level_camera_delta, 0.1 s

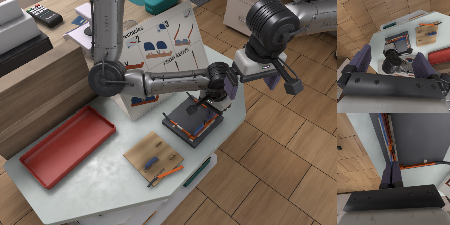R 137 734 541, -1 100 1, -72 -1 69, 1. L 185 467 422, 0 100 0, -96 0 -28, 94. Base. Camera 807, -2 80 60, 100 2 0

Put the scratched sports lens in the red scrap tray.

R495472500500500500499 L500500500 B500500500
